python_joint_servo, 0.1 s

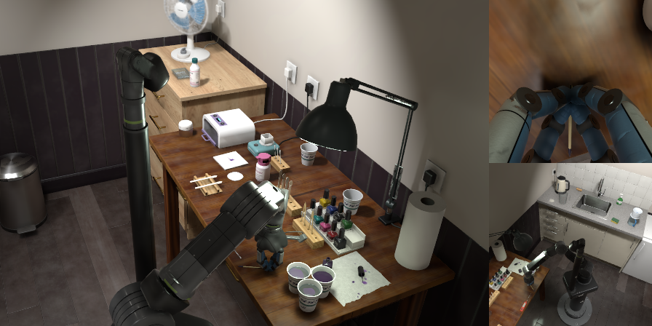R joints -46 49 39 90 144 -54 36, 165 522 16, 0 1 -100, -47 -88 0, 1, tips 0 -9 147, 9 0 147, -1 8 147, -8 1 148. Camera 457 -700 1171, -26 81 -53, 94 33 4
arm.servo_j([-0.811, 0.852, 0.683, 1.575, 2.513, -0.939, 0.623])
arm.gripper.move(0.001)
arm.move_thumb(0.000, -0.009, 0.147)
arm.move_index(0.009, 0.000, 0.147)
arm.move_middle(-0.001, 0.008, 0.147)
arm.move_ring(-0.008, 0.001, 0.148)

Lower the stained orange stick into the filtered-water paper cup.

arm.servo_j([-0.813, 0.854, 0.681, 1.575, 2.512, -0.937, 0.624])
arm.gripper.move(0.000)
arm.move_thumb(0.000, -0.004, 0.145)
arm.move_index(0.002, 0.000, 0.144)
arm.move_middle(0.000, 0.001, 0.144)
arm.move_ring(-0.001, 0.000, 0.144)
